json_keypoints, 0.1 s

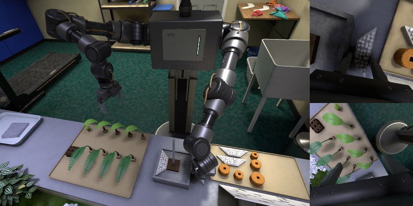R 397 -339 271, 0 0 -100, -92 40 -1, 110. L 579 120 26, -28 0 -96, 1 100 0, 51. Base. Camera 993 24 845, -73 -17 -66, -17 98 -7
{"right": {"points": [396.7, -338.4, 390.6, 456.9, -364.5, 271.0, 337.6, -313.1, 270.3]}, "left": {"points": [612.5, 119.4, 140.9, 579.5, 155.2, 25.7, 579.0, 84.2, 25.6]}, "base": [0.0, 0.0, 0.000]}

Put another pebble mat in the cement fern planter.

{"left": {"points": [612.6, 119.2, 140.8, 579.5, 135.1, 25.5, 579.3, 104.1, 25.4]}, "base": [0.2, 0.0, 0.000]}
